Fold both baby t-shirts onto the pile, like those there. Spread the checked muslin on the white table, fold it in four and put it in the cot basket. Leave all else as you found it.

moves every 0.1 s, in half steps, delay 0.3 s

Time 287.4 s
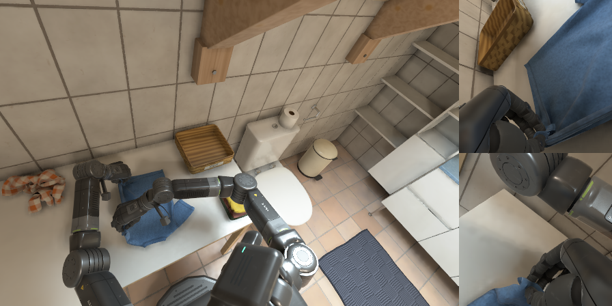C550 R454725327480597489414477455000t516542622i521558625m504558624r488554622l472555609e560687361 L434734381482597518420496440000t515459623i520444625m504447625r488450622l473448610e442697287

R531500515496500509500 L509496504496502505500
R531500515494500510500e542516509 L508498506494504504500
R534504517494500510500 L511502505493504506500
R535508519494500510500 L511500505493504506500
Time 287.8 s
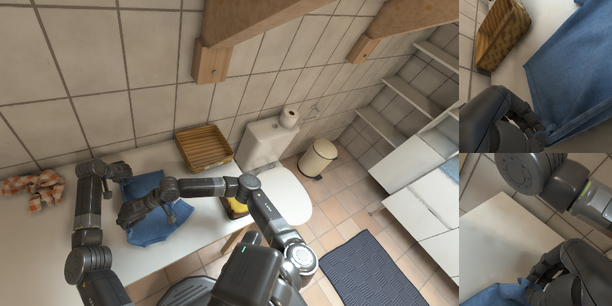C550 R458725330476596487415472456000t516542622i521558625m504558624r488554622l472555609e566690362 L435735381480597516419493441000t515459623i520444625m504447625r488450622l473448610e443695289

R535514519494500510500 L511498505493502506500
R533520518493502512500 L511500505493502506500
R532524516493502512500 L511504505493502506500
R531526515494502510500 L509504504494502504500
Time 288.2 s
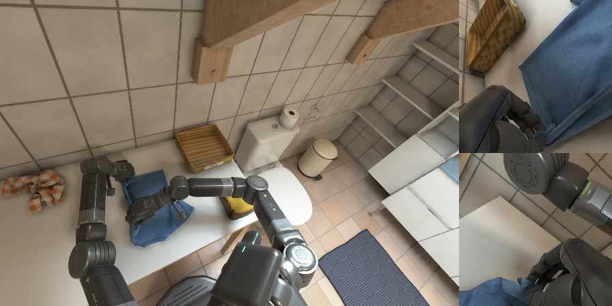C550 R464726333469593483417464457000t516542622i521558625m504558624r488554622l472555609e575694364 L437735383477597512418488444000t515459623i520444625m504447625r488450622l473448610e445693292

R525526513494500508500 L509506504496502505500
R520524510495500507500 L507506503496502505500
R516524509495500507500 L507506503496502505500
R514522508498500506500 L507506503494502504500
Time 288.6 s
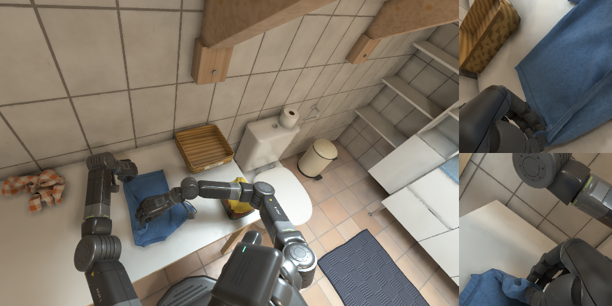C550 R470731337461589479420455460000t516542622i521558625m504558624r488554622l472555609e585701362 L439736384474596508418482446000t515459623i520444625m504447625r488450622l473448610e448690296

R513520505498500506500 L506506500494502504500
R509516504 L506504500
L503502499499500502500
R501502498499500502500
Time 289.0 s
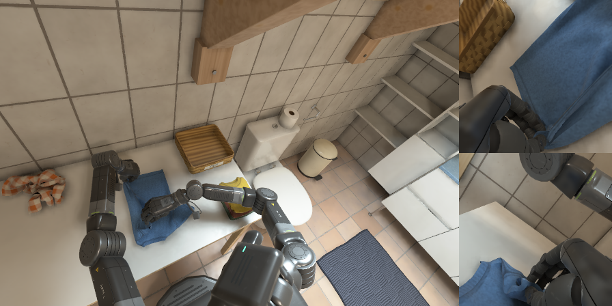C550 R474736339457587476422450462000t516542622i521558625m504558624r488554622l472555609e589708359 L440738385471596505418478448000t515459623i520444625m504447625r488450622l473448610e451688299

hold
R501498498500500500500
hold
hold
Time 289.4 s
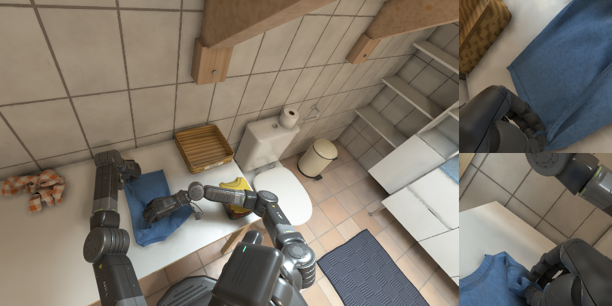C550 R475738340455585475423448462000t516543622i521558625m504558624r488554622l472555609e591710358 L440739385470595503418476449000t515459623i520444625m504447625r488450622l473448610e453687300

hold
R500496496 L500498496
hold
hold
hold
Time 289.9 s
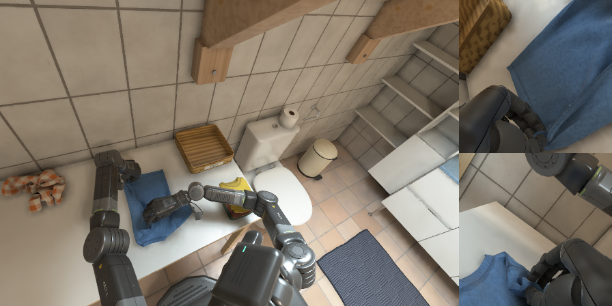C550 R475738340455586475423448462000t516543622i521558625m504558624r488554622l472555609e591710358 L440739385470595503418476449000t515459623i520444625m504447625r488450622l473448610e453687300

R503498499501500498500 L501496498502500496500t501492497
R503498499502500494500 L503496499503500493500t500495498i500505498m500500499r500498500l499498500
R502496501505500493500t500502499i500496499m500499500r500501500l500502500 L503496499502500490500t500502500i501500499m500497500r500493500l500495500
R503496499505500493500t500495501i500501500m500502501r500505500l500506500 L503496497502500490500t500506502i501497500m500495501r500492500l501494499
R503496499504500495500t499491502i500503500m500503501r500507500l500506500e495480511 L503496499504500491500t499509502i500495500m500493501r500492499l500494500
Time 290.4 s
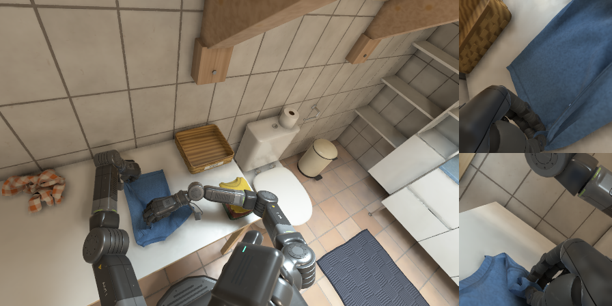C550 R475738340455586475423449462000t516542622i521558625m504558624r488554622l472555609e591710358 L440739385471596504418477448000t516459623i520444625m504447625r488450622l473448610e453687300

R503496499502500494500t499490502i500504500m500504500r500506500l500507500e496480509 L502498496504500491500m500495501r500494500l500494500
R502494501503500493500t500491501i500505500m500504500r500506500l500506500e494484508 L503496499502498490500t500506500i500495500m500495500r500493500l499492500
R503496499503500493500t500495500i500503500r500503500l500504500e495488507 L503496499502498490500t500502500i500498500m500498500r500497500l500495500
R503496499505500493500t500496500i500504500m500504500r500504500l500504500 L503496499504500491500t500504500i500496500m500496500r500495500l500494500
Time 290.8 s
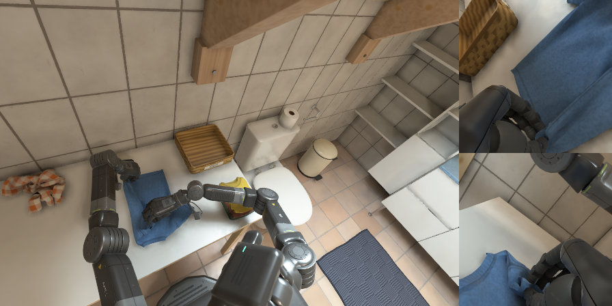C550 R475738340459588478421453461005t515538623i521559625m504559625r488558622l472560609e590706360 L441739385477597505416484448007t515464624i521442625m504442625r488443622l473442609e453687300

R504496502505500493500r500503500 L503494497504500491500t500502500i500498500m500498500r500498500l500497500
R503496499504500495500t500496500i500504500m500505500r500505500l500504500 L502496496502500490500t500505500i500495500m500495500r500495500l500495500
R503496499502500494500 L502496496502500490500t500502500i500498500m500498500r500498500l500498500
R503496499503500493500t500495500i500504500m500504500r500504500l500504500 L503494499504500491500t500505500i500495500m500495500r500495500l500495500
